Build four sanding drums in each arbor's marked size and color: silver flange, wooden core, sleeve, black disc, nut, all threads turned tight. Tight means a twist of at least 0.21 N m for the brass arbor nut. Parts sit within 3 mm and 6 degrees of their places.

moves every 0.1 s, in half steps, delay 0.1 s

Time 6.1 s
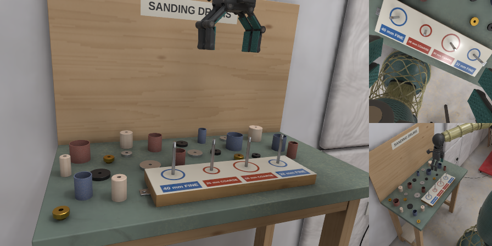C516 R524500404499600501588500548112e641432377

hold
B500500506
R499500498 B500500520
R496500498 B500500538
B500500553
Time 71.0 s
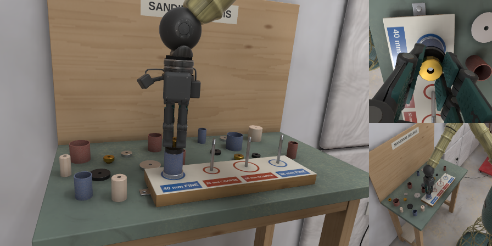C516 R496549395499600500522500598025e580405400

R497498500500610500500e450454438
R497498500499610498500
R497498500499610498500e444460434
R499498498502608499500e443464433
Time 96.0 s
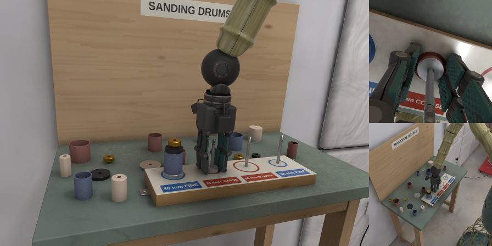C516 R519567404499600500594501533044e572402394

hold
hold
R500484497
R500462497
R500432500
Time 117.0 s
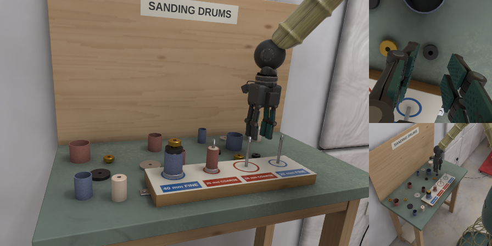C516 R560559447499600500594501533040e628411405

R500524500
R500542500
R500552500e476526525
R499550498e478526524
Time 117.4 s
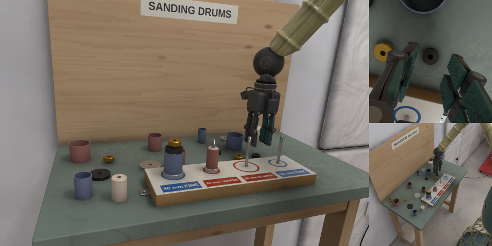C516 R560567448499600500594500533040e624415409

R500542497e481522519
R500528497
R500516500
R500508500
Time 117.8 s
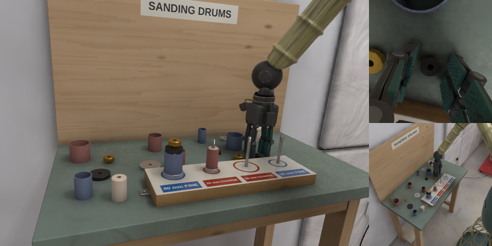C516 R560574448499600500594500533040e621419412

hold
hold
R499498498
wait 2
R500498500500500500476
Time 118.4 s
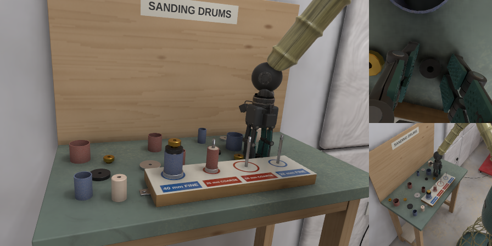C516 R560575447499600500594501533040e620419412

hold
hold
R499500498
hold
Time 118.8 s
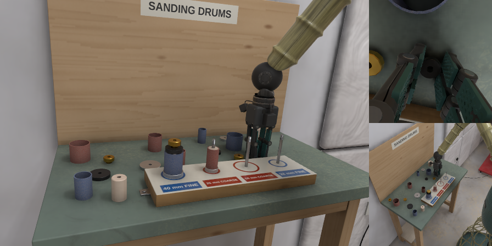C516 R560574448499600500594501533024e620419412

hold
R499492498
R498478497
R484460485
R464446464e488462474
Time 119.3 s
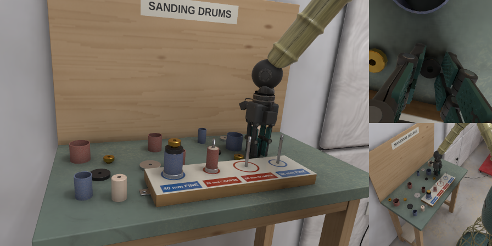C516 R559570446499600500594501533024e621416410

R446442450e476456471
R436446440e463458470
R434452437e457460472
R431456436e457462472
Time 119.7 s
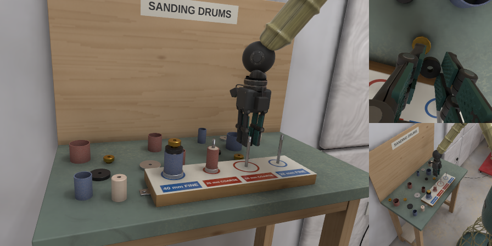C516 R546558434499600501594500533024e613406403

R433456435e459466471
R430454435e460466470
R430454435e462468468
R431454436e462470468
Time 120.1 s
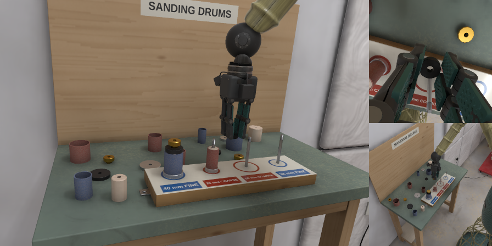C516 R531549420499600501594500533024e603398396

R439460440e466476470
R444466447e468480476
R459482461e472490486
R475500479e478498497
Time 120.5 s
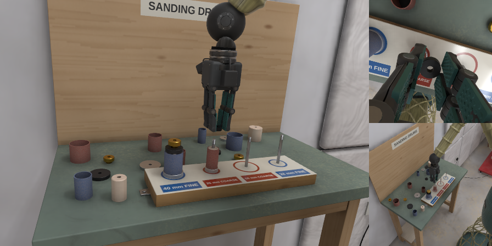C516 R519542409500600501594500533024e595393390

R489508491e487504502
Re497504502
hold
R502500499
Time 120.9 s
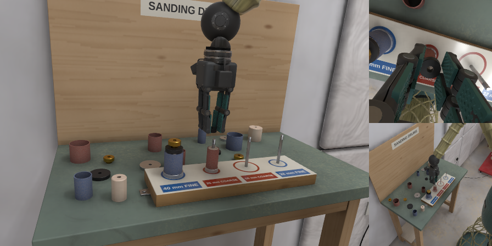C516 R518543408499600500594501533024e594394390

hold
R501502494
R505506484
R509510479
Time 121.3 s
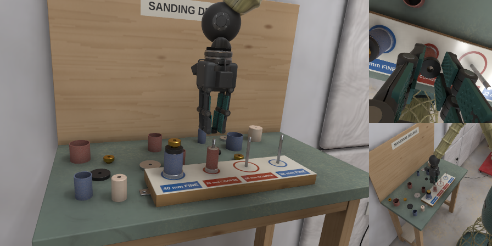C516 R518544406499600500594501533024e593393390

R506514481
R502516489
R500514497
R502518499
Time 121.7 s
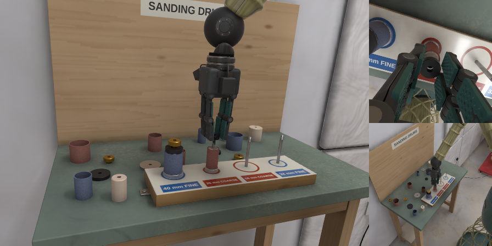C516 R519547404499600500594501533024e591393389

R502524499
R499524498e481512509
R497520500e486510508
R500514500e488506504
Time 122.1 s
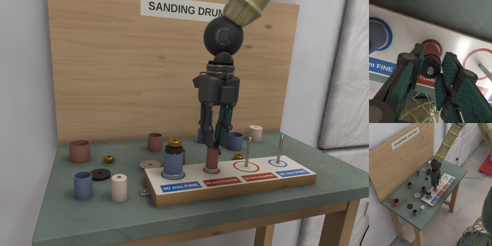C516 R519552404499600500594501533024e586395391

Re496502501
hold
hold
R500502500500500500514
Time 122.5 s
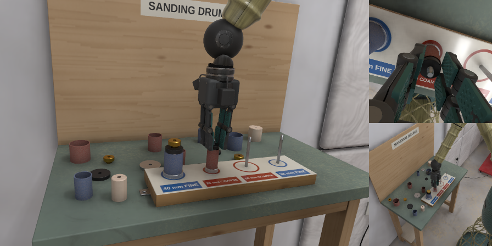C516 R519552404499600500594501533024e586395391

hold
hold
hold
hold
hold
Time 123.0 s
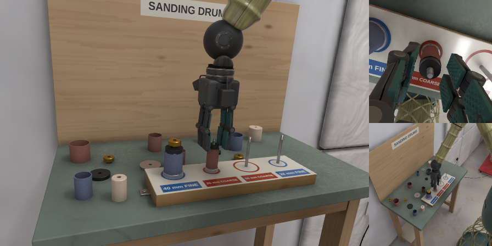C516 R519552404499600500594501533039e586395391

hold
R500484500
R496466501500500500506
R472452506500498500500
R443450514500494500500e506502505
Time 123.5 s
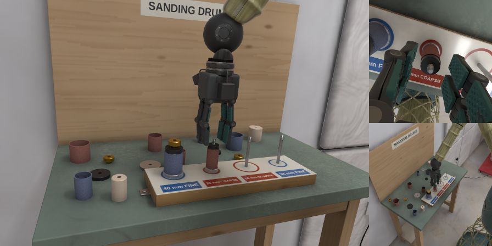C516 R517546404499600500594501533045e589393389

R418472523500490500500e477520519
R404502528500488500500e446536527
R399520532500486500500e431548531
R398522530500484500500e430552529
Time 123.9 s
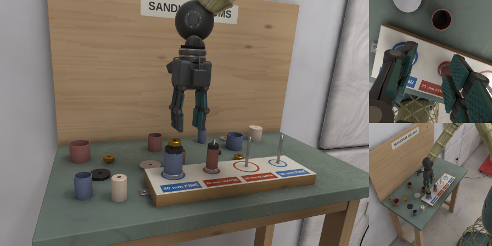C516 R498544410500600500591500542045e580400394

R401522528500484500500e430552526
R400522529501486502500e431554524
R400522529501486502500e433554520
R400524529501484502500e431558518
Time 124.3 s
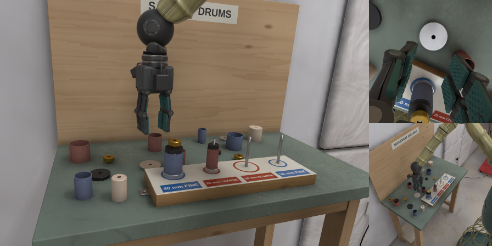C516 R479548416500600500587500550045e569409399

R400524529501484502500e432560515
R404524528501486502500e434560511
R413526524501488502500e441558508
R431528518501488502500
